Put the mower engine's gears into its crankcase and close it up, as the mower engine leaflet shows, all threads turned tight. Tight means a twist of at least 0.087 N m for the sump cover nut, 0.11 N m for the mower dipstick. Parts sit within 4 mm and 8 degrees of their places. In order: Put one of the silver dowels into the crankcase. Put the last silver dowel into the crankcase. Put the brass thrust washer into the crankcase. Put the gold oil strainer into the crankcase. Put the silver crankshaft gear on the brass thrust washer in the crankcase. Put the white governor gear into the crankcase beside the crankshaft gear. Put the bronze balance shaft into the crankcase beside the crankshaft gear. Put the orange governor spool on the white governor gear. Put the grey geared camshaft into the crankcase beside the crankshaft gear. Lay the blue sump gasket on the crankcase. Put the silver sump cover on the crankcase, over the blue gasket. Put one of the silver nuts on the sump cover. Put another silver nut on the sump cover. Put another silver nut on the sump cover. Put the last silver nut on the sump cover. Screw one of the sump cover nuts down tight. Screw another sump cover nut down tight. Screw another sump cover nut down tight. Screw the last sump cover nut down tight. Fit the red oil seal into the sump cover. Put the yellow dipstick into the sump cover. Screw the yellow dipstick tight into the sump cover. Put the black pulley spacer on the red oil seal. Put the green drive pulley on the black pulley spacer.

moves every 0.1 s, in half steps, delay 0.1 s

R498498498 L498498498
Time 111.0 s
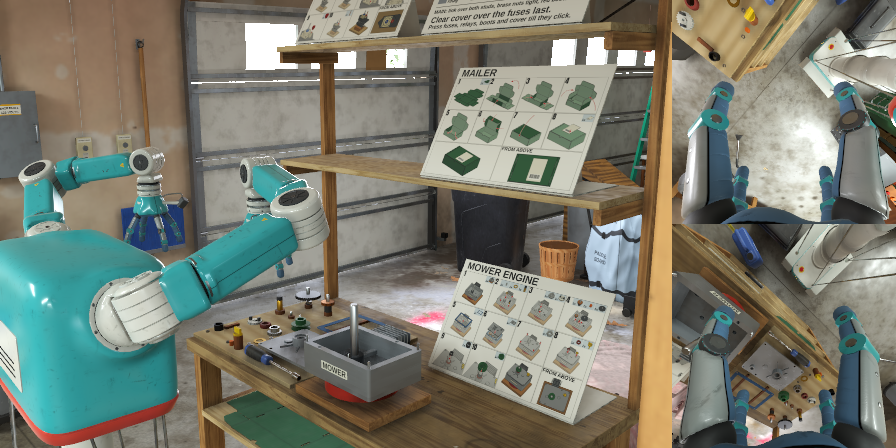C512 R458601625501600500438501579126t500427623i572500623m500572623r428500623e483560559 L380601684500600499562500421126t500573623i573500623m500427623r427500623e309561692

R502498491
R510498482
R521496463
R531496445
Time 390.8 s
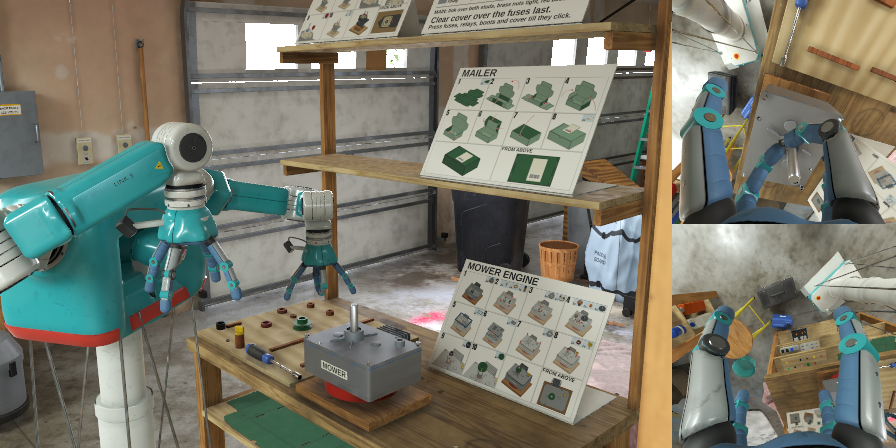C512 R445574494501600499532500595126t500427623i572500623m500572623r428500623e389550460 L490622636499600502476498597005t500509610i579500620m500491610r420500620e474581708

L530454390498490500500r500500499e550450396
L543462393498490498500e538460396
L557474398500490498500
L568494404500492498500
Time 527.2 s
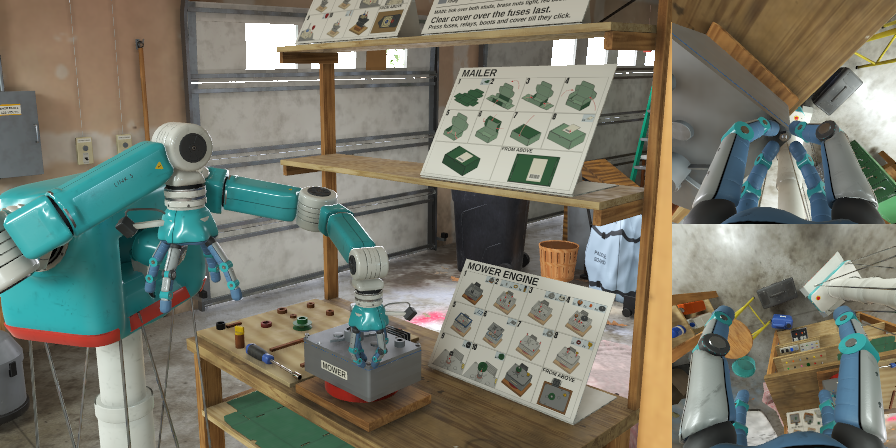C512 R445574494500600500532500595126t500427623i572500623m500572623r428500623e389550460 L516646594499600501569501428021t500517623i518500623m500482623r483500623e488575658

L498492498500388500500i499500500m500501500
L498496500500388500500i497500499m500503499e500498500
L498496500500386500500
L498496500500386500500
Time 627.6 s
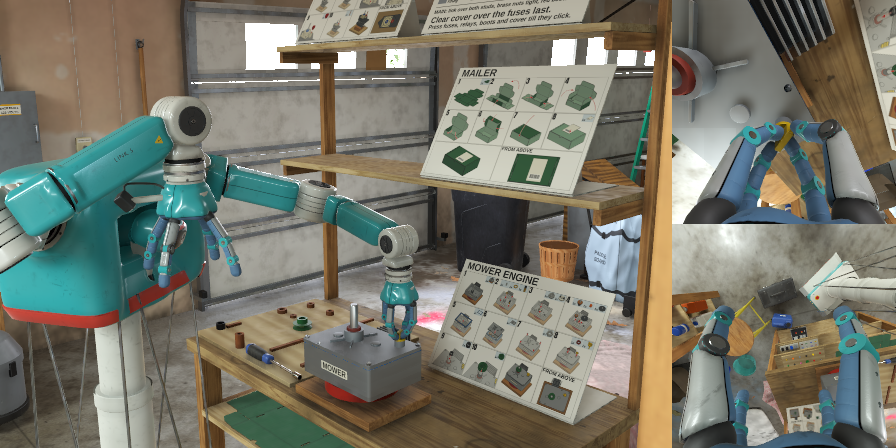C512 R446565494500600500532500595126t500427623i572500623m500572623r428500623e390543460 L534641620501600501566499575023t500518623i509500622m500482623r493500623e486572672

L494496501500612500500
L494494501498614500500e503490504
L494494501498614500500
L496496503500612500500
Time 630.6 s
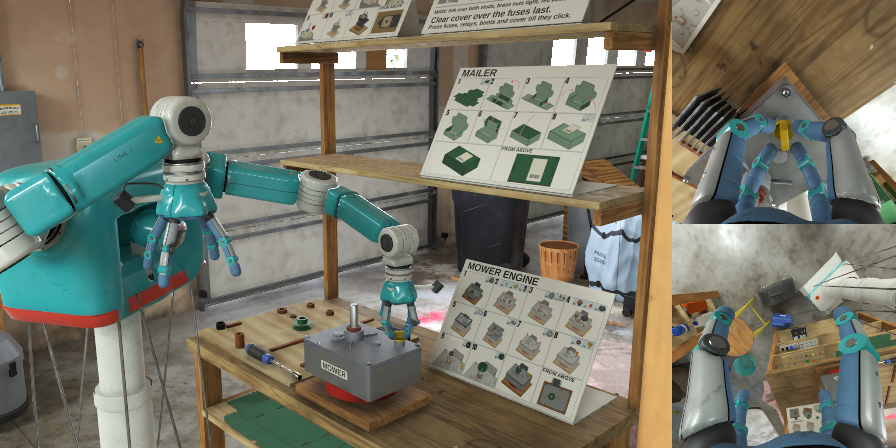C512 R445565494500600500532500595126t500427623i572500623m500572623r428500623e390543460 L534641620499600499569500428029t500522621i523500623m500479621r478500623e487567672

Lr499500500
L498498498500476500500r503500501
L498496498500432500500t500501500m500499500e502494498
L498496500500402500500i499500500
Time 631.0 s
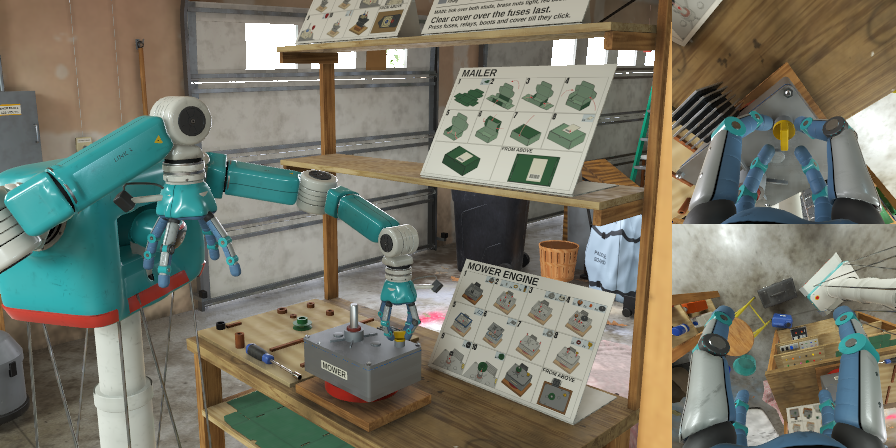C512 R445565494500600500532500595126t500427623i572500623m500572623r428500623e390543460 L534641620499600499579500438035t500524623i525500623m500476623r474500623e487567672

L498496500500392500500
L498498498500392500500
L498498498500392500500e501498496
L498498500500392500500
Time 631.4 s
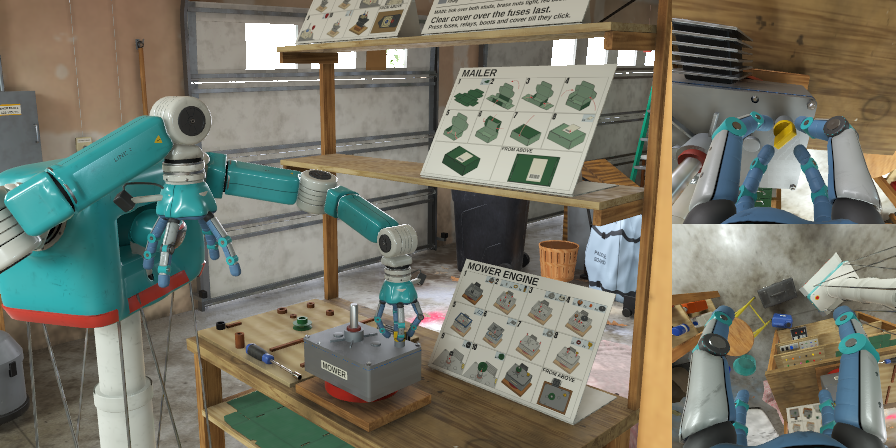C512 R445565494500600500532500595126t500427623i572500623m500572623r428500623e390543460 L534641620501600499599499514036t500525623i525500623m500475623r475500623e488567672

L500496500500390500500
L500496500500416500500
L498496500500460500500
L498496500500490500500
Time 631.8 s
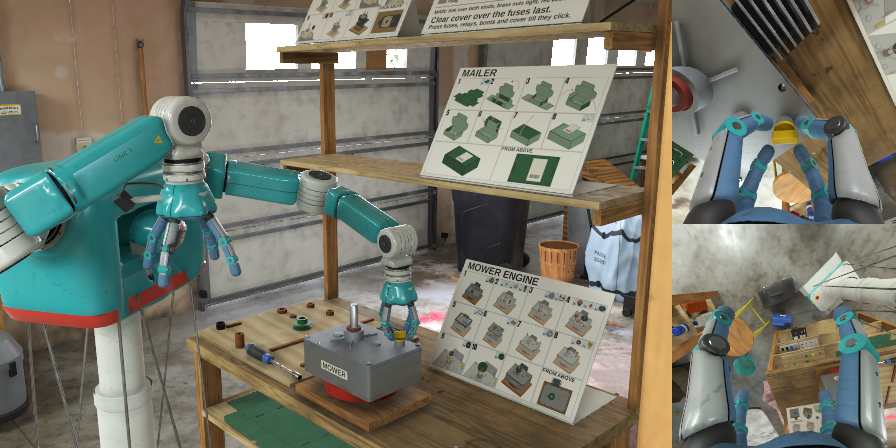C512 R445565494500600500532500595126t500427623i572500623m500572623r428500623e390543460 L534641620501600501568499573036t500525623i525500623m500475623r475500623e488567672

hold
hold
Lt500496500i496500500m500504500r505500500
L498498500
Lt500496500i496500500m500504500r505500500
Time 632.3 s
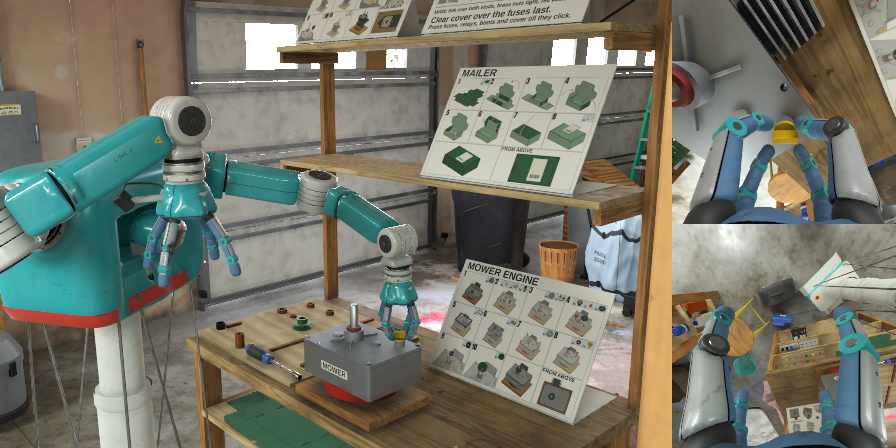C512 R445565494500600500532500595126t500427623i572500623m500572623r428500623e390543460 L534641619501600501567499574033t500523623i523500623m500476623r477500623e488567672

Lt500496500i496500500m500505500r505500500
Lt500496500i496500500r505500500
Lt500496500i496500500m500505500r505500500
Lt500496500i496500500m500505500r505500500
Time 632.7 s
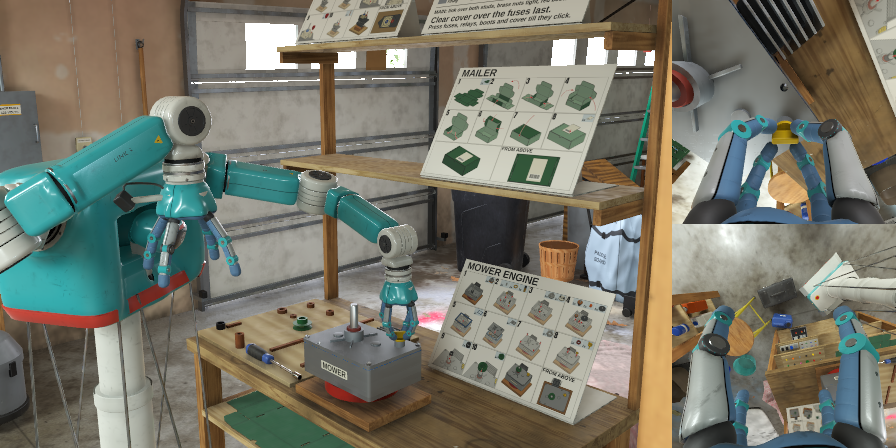C512 R445565494500600500532500595126t500427623i572500623m500572623r428500623e390543460 L534641619501600501567499574023t500518623i519500623m500481623r482500623e488567671

Lt500496500i495500500m500505500r505500500
Lt500496500m500505500r505500500
Lt500501500i495500500m500505500r506500500
Lt500501500i495500500m500505500r506500500
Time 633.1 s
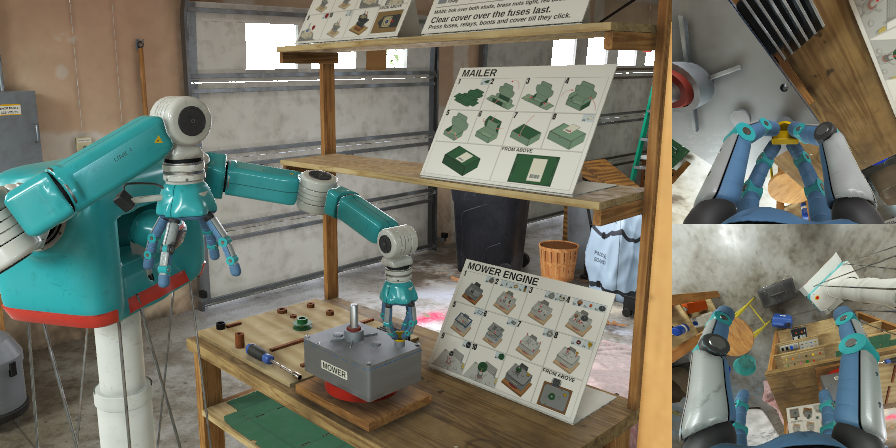C512 R445565494500600500532500595126t500427623i572500623m500572623r428500623e390543460 L534641620501600501567499574015t500515623i515500623m500486623r487500624e488567671

Li500500499m500503500r501500499
Lt500492497i490500495m500509495r510500494
Lt500486494i482500489m500517489r519500488
Lt500482490i475500484m500523483r525500483
Lm500522485
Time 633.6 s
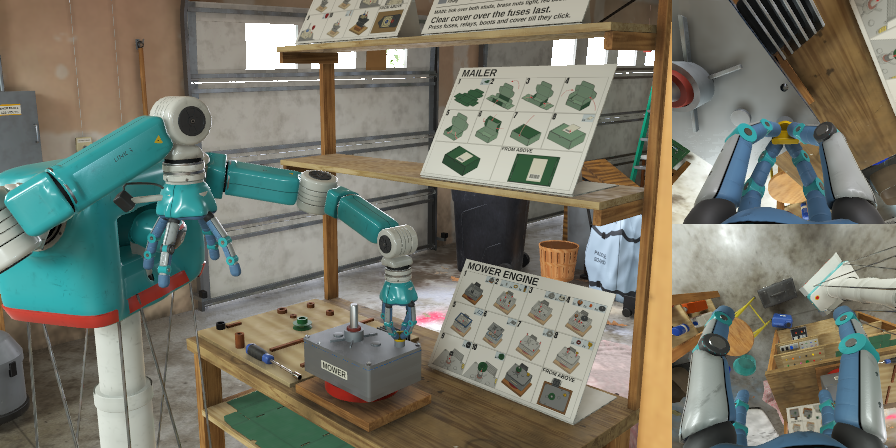C512 R446565494500600500532500595126t500427623i572500623m500572623r428500623e390543460 L534641619501600501567499574010t500513623i513500623m500489623r490500623e488567671

L498494500500506500500t500485491
L498494500500516500500
L498494500500522500500m500521486
L496494501500524500500
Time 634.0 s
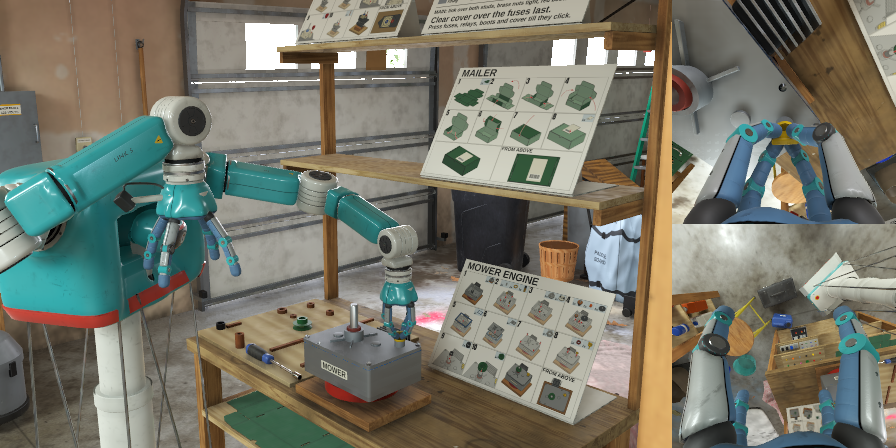C512 R446565494500600500532500595126t500427623i572500623m500572623r428500623e390543460 L534641619501600501571499570009t500513622i512500622m500490622r491500622e488567671

L496496503500526500500i478500486r521500486
L496496503500530500500e502494500
L496496503500532500500t500483490i480500487r520500486
L496496501502532500500
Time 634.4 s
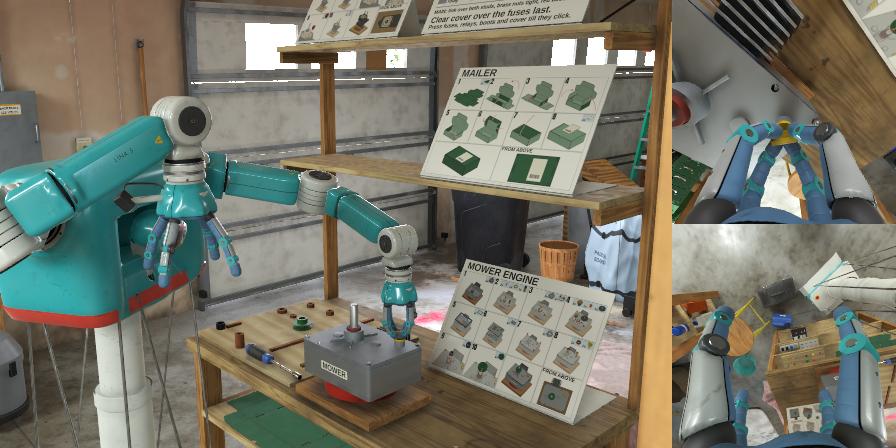C512 R446565494500600500532500595126t500427623i572500623m500572623r428500623e390543460 L534641619501600499581499558013t500514623i511500622m500488623r492500622e488566672

L494496501504530499500r519499487
Li479500486m500524484r521500485
L494498501505520503500
L493496504r518500487
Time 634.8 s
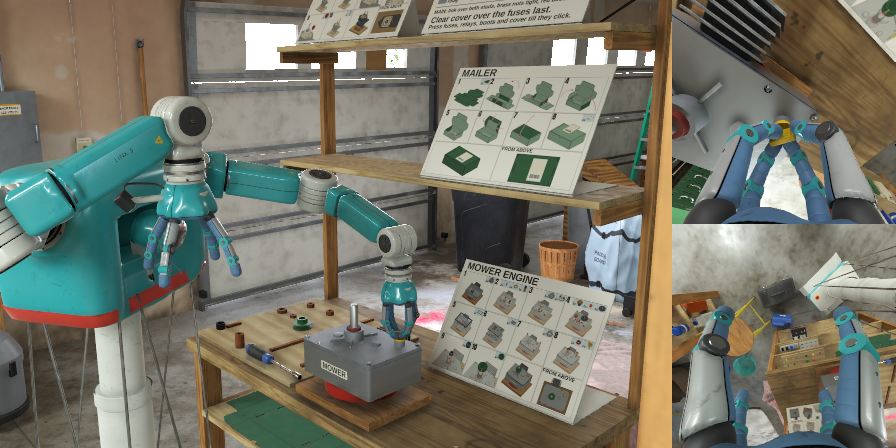C512 R446565494500600500532500595126t500427623i572500623m500572623r428500623e390543460 L534641619502600499588499548017t500518624i511500622m500487623r493500622e488566672

hold
Lt500489495i489500494m500513493r509500494
Lt500500499i499500500m500501500r499500500
Lt500501500i501500500m500498500r498500500
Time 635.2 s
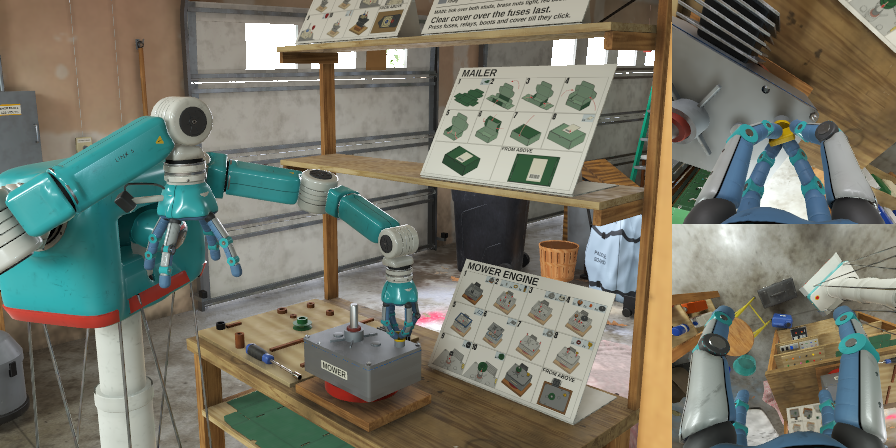C512 R446565494500600500532500595126t500427623i572500623m500572623r428500623e390543460 L535641619501600500590499544017t500518624i512500622m500488623r494500621e488566672

Lt500502500i502500500m500497500r497500500
Lt500502500i503500500m500495500r496500500
Lt500506499i508500500m500489500r487500501
Lt500510498i513500500m500484500r484500501
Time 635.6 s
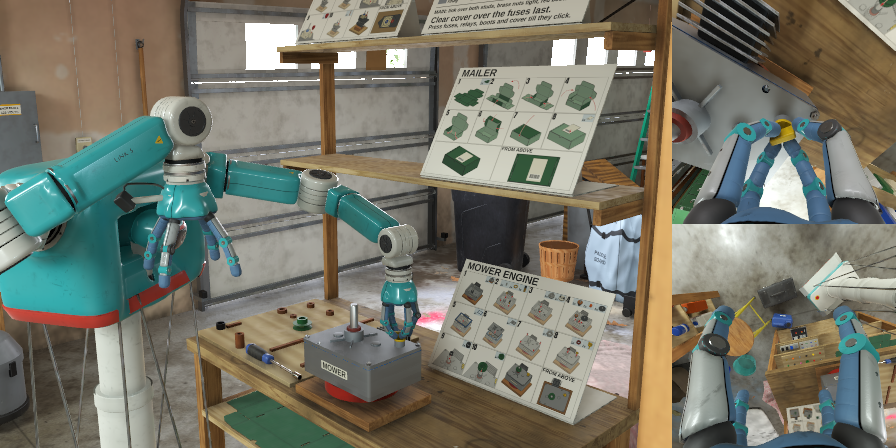C512 R446565494500600500532500595126t500427623i572500623m500572623r428500623e390543460 L534641619501600500590499543022t500521625i515500623m500486623r491500622e488566672

Lt500507498i510500500m500484499r486500501
Lt500501499m500492500r491500501
L500498500m500499500
L498480502r497500500
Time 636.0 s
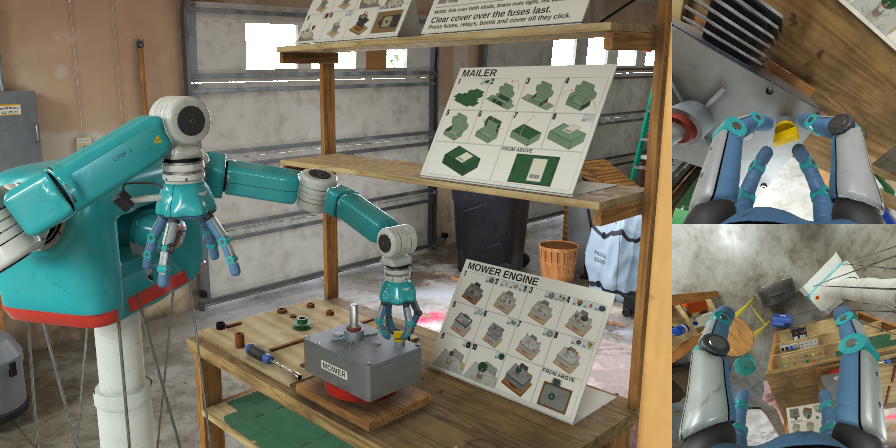C512 R445564494500600500532500595126t500427623i572500623m500572623r428500623e390543460 L534641620501600500590499543044t500529623i525500623m500471623r477500623e488566672

L497450505m500503500
L497442533500504498500t500499500r499500500
L492460579500508500500
L482482612500512500500e481474606
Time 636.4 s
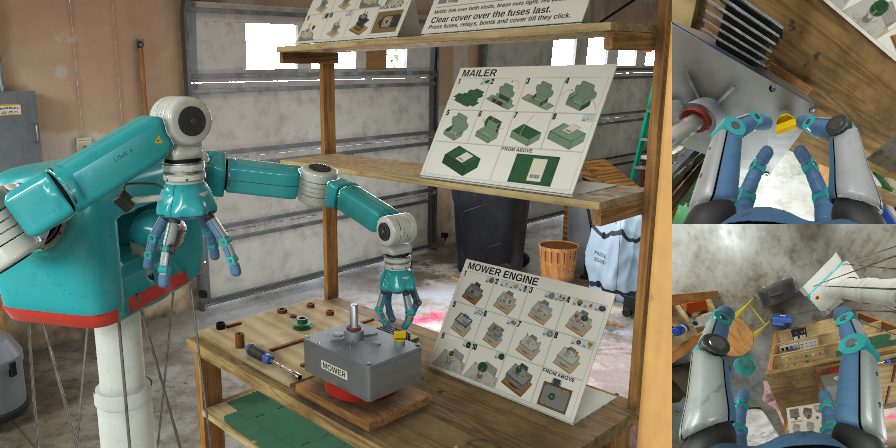C512 R445565494500600500532500595126t500427623i572500623m500572623r428500623e390543460 L533633622501600500591499542040t500527623i526500623m500473623r474500623e488562677

L470498623500514500500e470478612
L450508616500516502500e459484610
L433514604500518502500e452484604
L417520595500520502500e448482594
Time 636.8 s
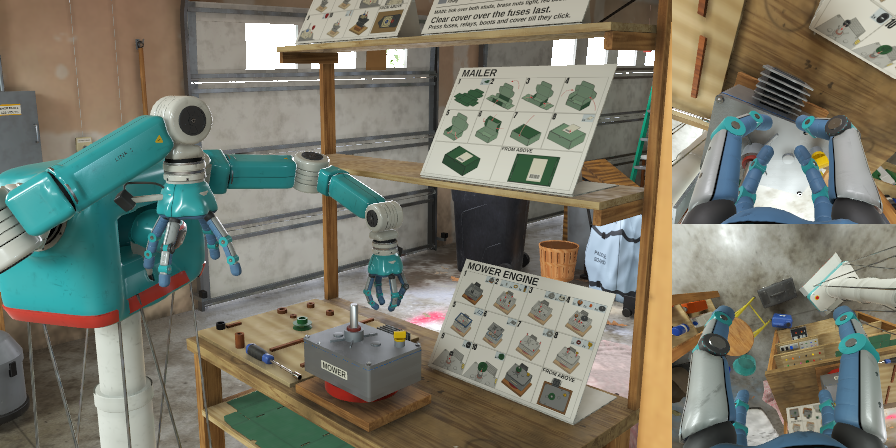C512 R446564494500600500532500595126t500427623i572500623m500572623r428500623e391543460 L527632647501600500594499533039t500526623i526500623m500474623r474500623e481557700

L412522590500522500500
L409524586500522500500
L405526583500524502500
L404526577500524502500
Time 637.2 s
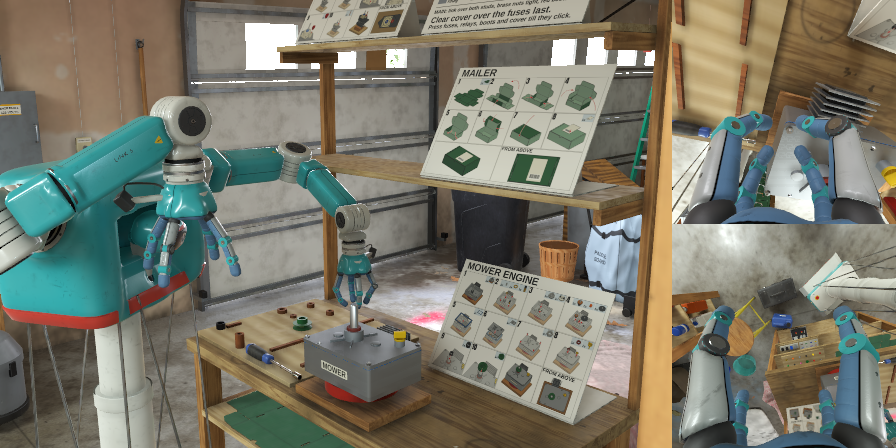C512 R445564494500600500532500595126t500427623i572500623m500572623r428500623e391543460 L508638667501600500598499517039t500526623i526500623m500474623r474500623e468553720

L401526575500524500500
L401526574500524500500
L399528574500524502500
L398528572500524502500
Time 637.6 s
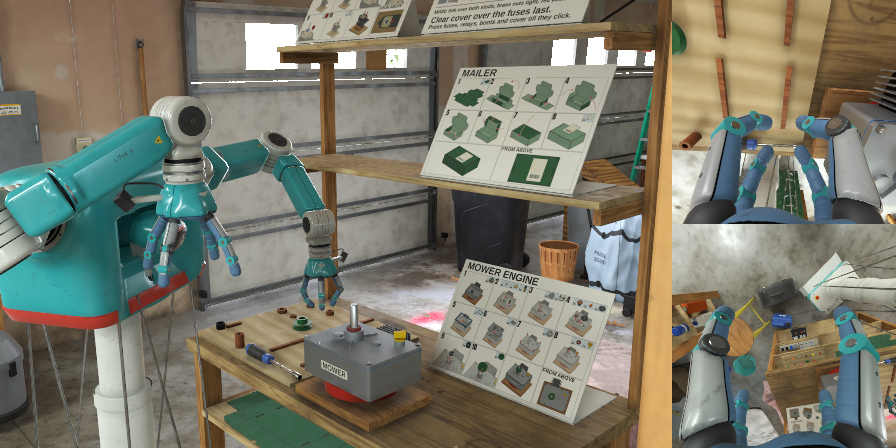C512 R445564494500600500532500595126t500427623i572500623m500572623r428500623e391543460 L486644683501600500600499499039t500526623i526500623m500474623r474500623e453547732

L400528570500526500500
L398528570500526500500
L398528570500524500500
L398528570500522500500
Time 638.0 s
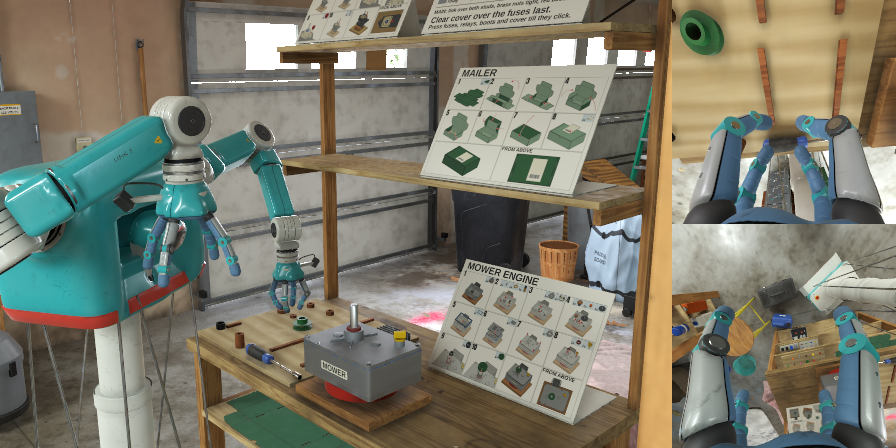C512 R445564494500600500532500595126t500427623i572500623m500572623r428500623e391543460 L463650698500600500598500479039t500526623i526500623m500474623r474500623e440540738

L398528570500522500500
L400528570500522500500
L404528569500520500500
L405528566500518502500
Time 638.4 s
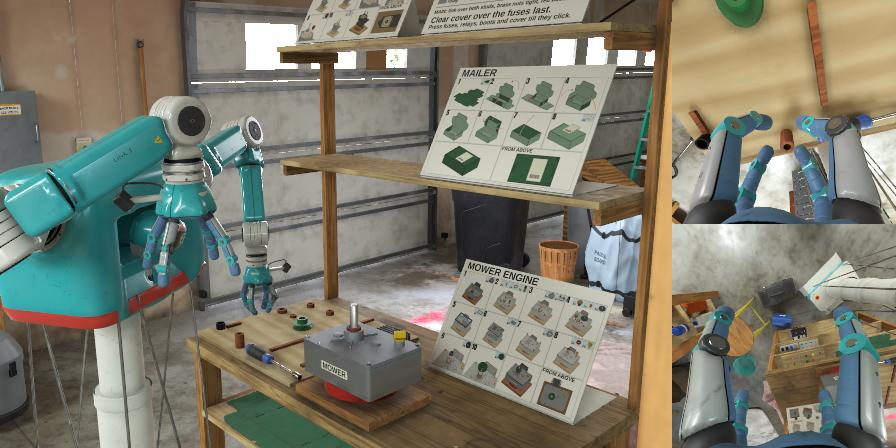C512 R445564494500600500532500595126t500427623i572500623m500572623r428500623e391543460 L441657713500600500593500463039t500526623i526500623m500474623r474500623e433536740

L407526564500516502500
L407526564500516500500
L409526564500514500500
L418528556500512500500e482540514
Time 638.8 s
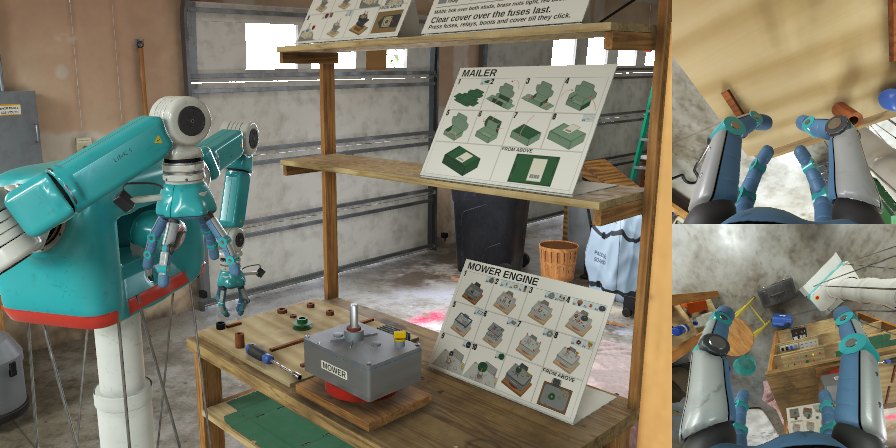C512 R445564494500600500532500595126t500427623i572500623m500572623r428500623e391543460 L420663727499600500587500452039t500526623i526500623m500474623r474500623e431539741

L443530538e479538515
L468530521500504500500e484534511
L487516509e496524503
L498504502e504510499
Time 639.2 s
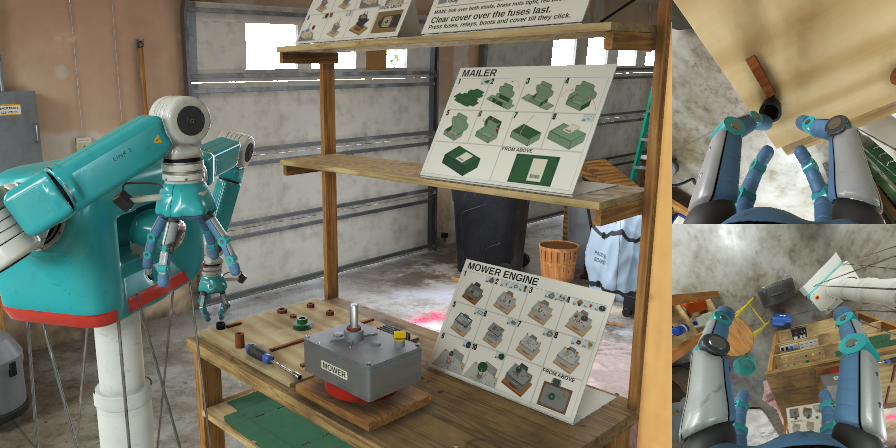C512 R445564494501600500532500595126t500427623i572500623m500572623r428500623e390543460 L406670736499600499584500446039t500526623i526500623m500474623r474500623e427547744

Le500502500
hold
hold
L509510514502502498500
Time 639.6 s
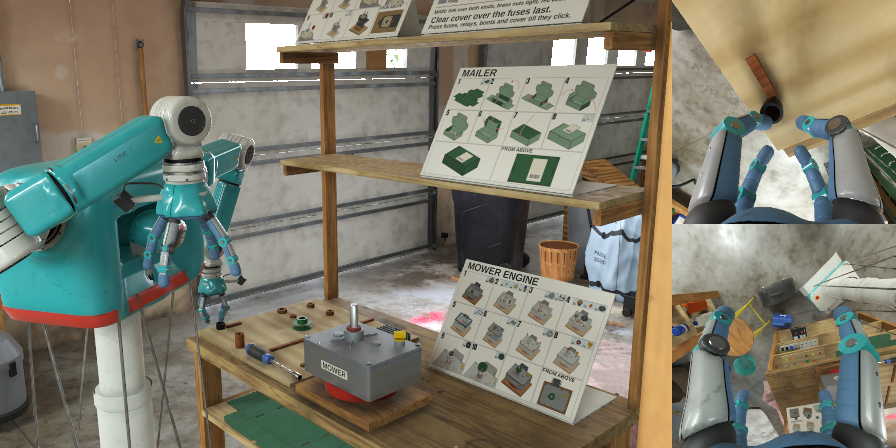C512 R445564494500600500532500595126t500427623i572500623m500572623r428500623e390543460 L406670736499600500584501446039t500526623i526500623m500474623r474500623e427548744

L519522525502506500500
L519530523
L511530516500502500500
L504520507
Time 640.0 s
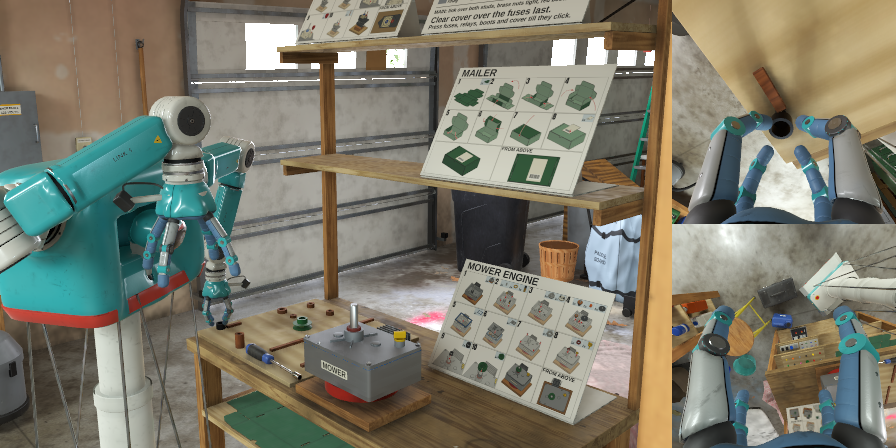C512 R445564494500600500532500595126t500427623i572500623m500572623r428500623e390543460 L409675740499600501583501444039t500526623i526500623m500474623r474500623e427551744

hold
hold
hold
hold
hold
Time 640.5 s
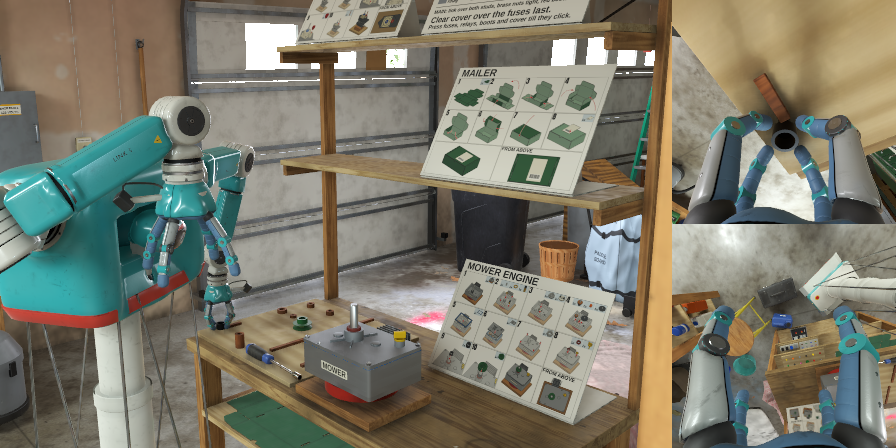C512 R445564494500600500532500595126t500427623i572500623m500572623r428500623e390543460 L409677741500600500583501444039t500526623i526500623m500474623r474500623e427554744

L500498502
hold
hold
L500498500
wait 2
Lt500496500i496500500m500504500r505500500
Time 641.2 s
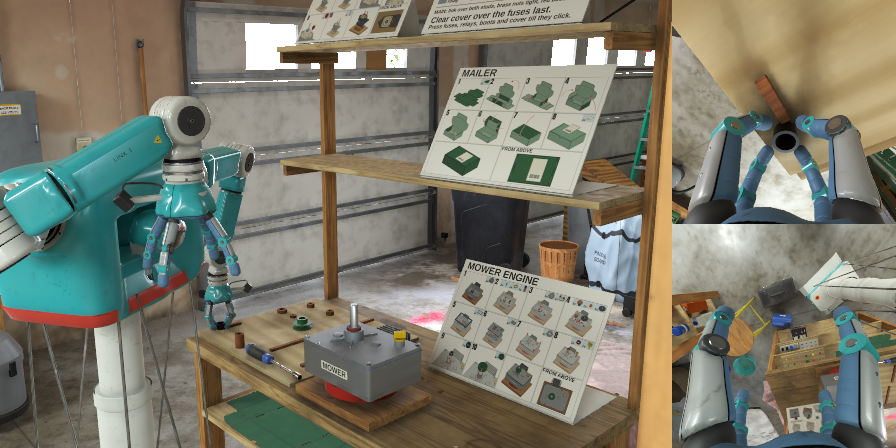C512 R445564494500600500532500595126t500427623i572500623m500572623r428500623e390543460 L410678741500600501583501444039t500526623i526500623m500474623r474500623e427554744

hold
Li496500500m500504500
Lt500496500i496500500m500504500r505500500
Lt500496500i496500500m500504500r505500500
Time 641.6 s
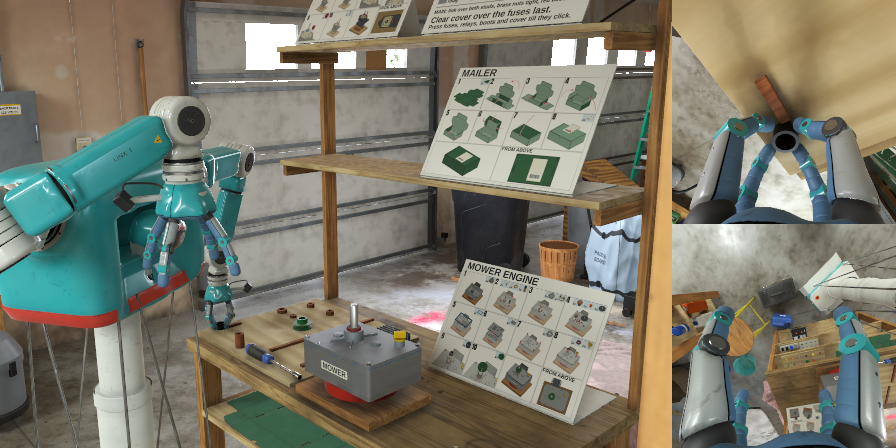C512 R445564494500600500532500595126t500427623i572500623m500572623r428500623e390543460 L410678741500600501583501444031t500522623i522500623m500478623r478500623e427553744

Li496500500m500504500
Lt500496500i496500500m500504500r505500500
Lt500501500i501500500m500505500r501500500
Lt500497499i494500498m500505498r506500497
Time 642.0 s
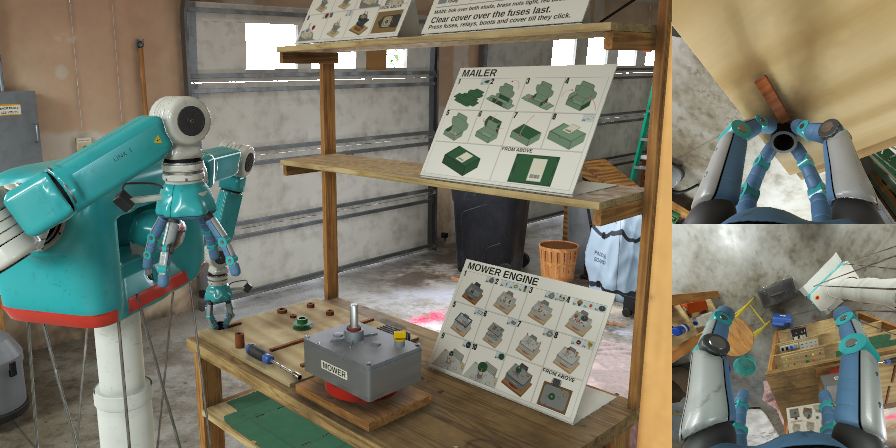C512 R445564494500600500532500595126t500427623i572500623m500572623r428500623e390543460 L410677741500600501583501444025t500519623i520500623m500481623r481500624e427553744

Lt500491495i486500493m500513493r515500492
Lt500486493i480500490m500518490r520500489
Lt500489495i484500492m500514493r516500492
L502482500
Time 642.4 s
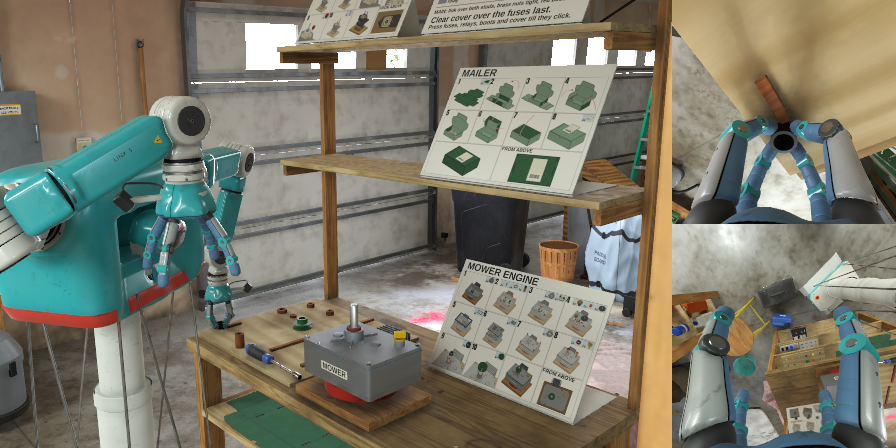C512 R445564494500600500532500595126t500427623i572500623m500572623r428500623e390543460 L410678741500600501583501444022t500518622i518500622m500483622r483500622e427554744

L504452497m500514493
L519436484i484500492r516500492
L548442464500496500500t500489495m500515493
L567454449500494500500i483500491m500515492r517500491
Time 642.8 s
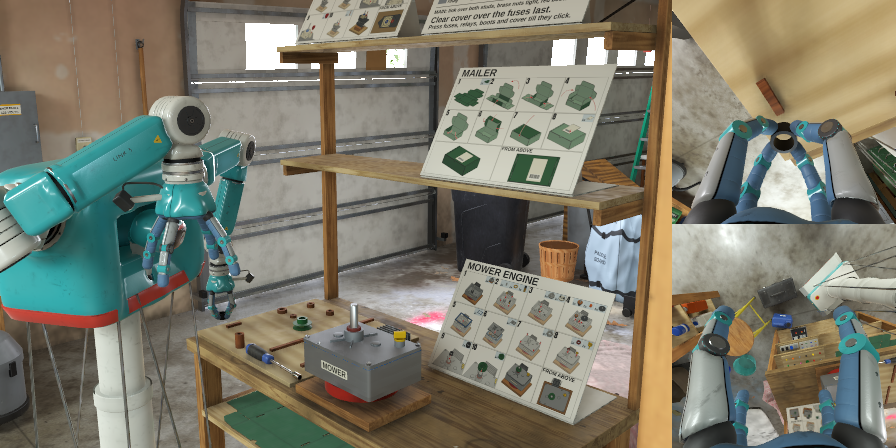C512 R445564494500600500532500595126t500427623i572500623m500572623r428500623e390543460 L413668739500600501583501444022t500518622i518500622m500483622r483500622e428545743

L569464447500494500500m500516492
L567468449500492500500t500488494i482501491r518501491
L567470449498492500500i482501491m500517491
L572468444498492498500r519501490
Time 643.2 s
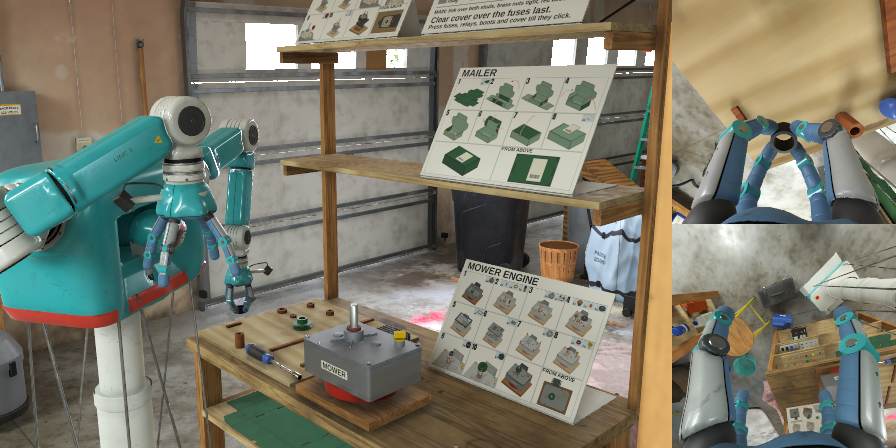C512 R445564494500600500532500595126t500427623i572500623m500572623r428500623e390543460 L429660728500600501586501449022t500518622i518500622m500483622r483500622e431536740

L578466441500490500500t500487494i481501490r519501490
L582462434500488500500i481501490m500518491r520501490
L587458425500488500500t500487493i480501489m500518490r520501489
L586456421500486500500i480501489m500519490r520501489
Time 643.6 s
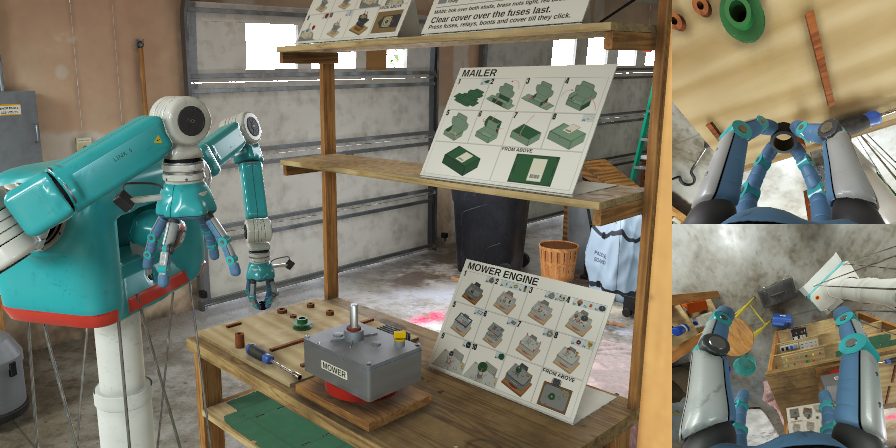C512 R445564494500600500532500595126t500427623i572500623m500572623r428500623e390543460 L447653714500600501590500456022t500518622i518500622m500483622r483500623e432533739

L583456418498484500500t500486493i479501489r521501489
L582456414498484500500i479501489m500520489r521501488
L579456408500486500500i479501489r521501488
L575456407500486500500e557544480
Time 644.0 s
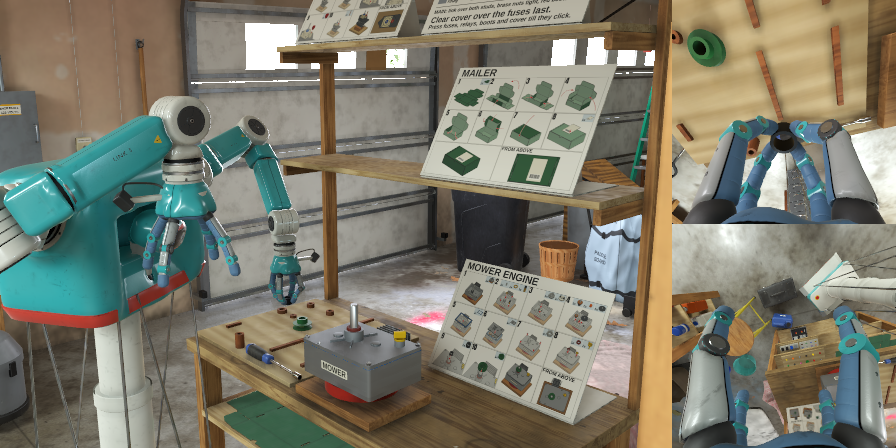C512 R445564494501600500532500595126t500427623i572500623m500572623r428500623e390543460 L466644695500600500594500466021t500518622i518500622m500483622r483500623e438537738

L570454406500484500500e564542473
L568454402500484500500e570546463
L563454399500486500500e574546454
L561454398500486500500e577540445
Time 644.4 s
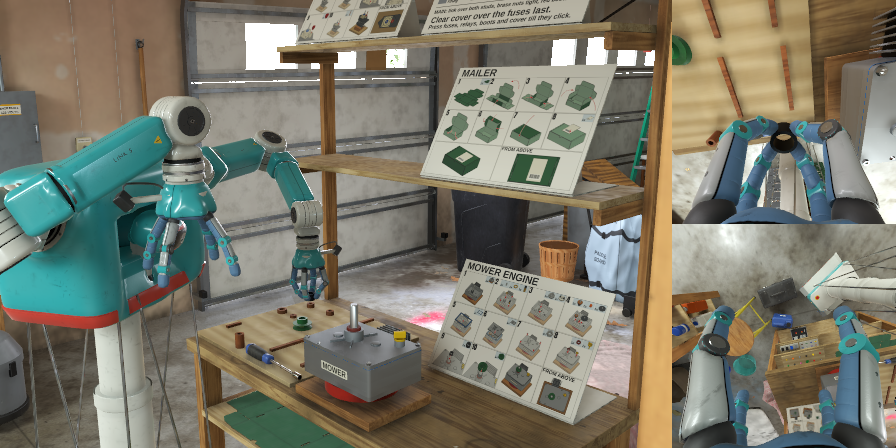C512 R445565494500600500532500595126t500427623i572500623m500572623r428500623e390543460 L483635674499600500597501477021t500518622i518500622m500483622r483500623e451547733

L559454398500486500500e578532433
L558456396500488498500
L558454394500490498500i479501488r521501488
L556454397500490500500i479501488r521501488
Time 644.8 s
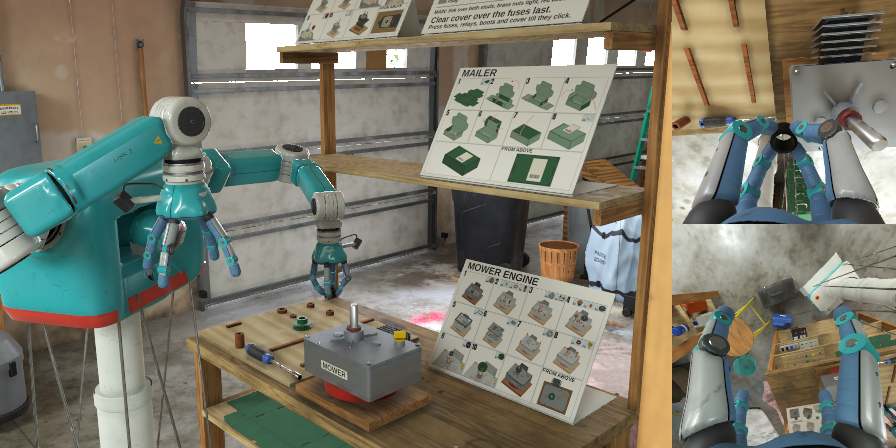C512 R445565494500600500532500595126t500427623i572500623m500572623r428500623e390543460 L497625651500600500599500487021t500518622i518500622m500483622r483500623e468554719

L552458406500492500500i479501488r521501488
L540476426500494498500i479501489r521501488
L525498452i479501489r521501488
L511508475i479501489r521501488
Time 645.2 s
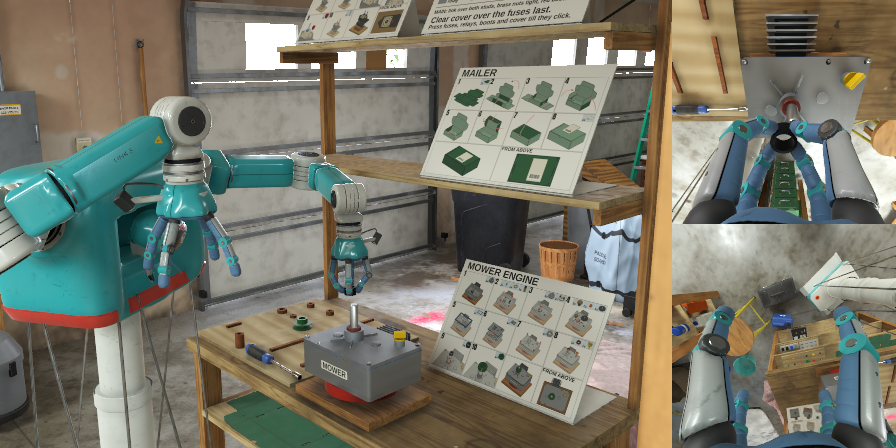C512 R446565494500600500532500595126t500427623i572500623m500572623r428500623e390543460 L507619633499600501600501492021t500518622i518500622m500483622r483500623e481557701

Li479502489r521502488
Li479502489r521502488
Lt500486492i479502489r521502488
Li479502489r521502488
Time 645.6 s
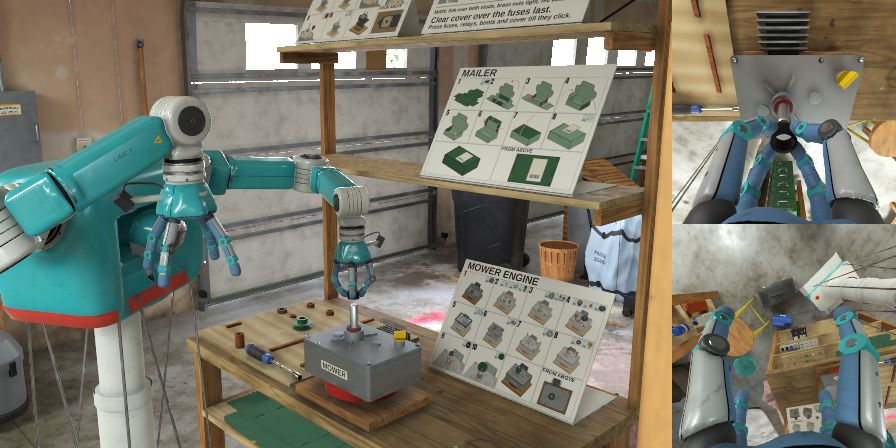C512 R445564494500600500532500595126t500427623i572500623m500572623r428500623e390543460 L508620631500600501600500492021t500518622i518500622m500483622r483500623e482559698

L500502502i479502489r521502488
L500508502i479502489r521502488
L498512502t500486493i479502489r521502488
L498512502500500498500i479502489r521502488
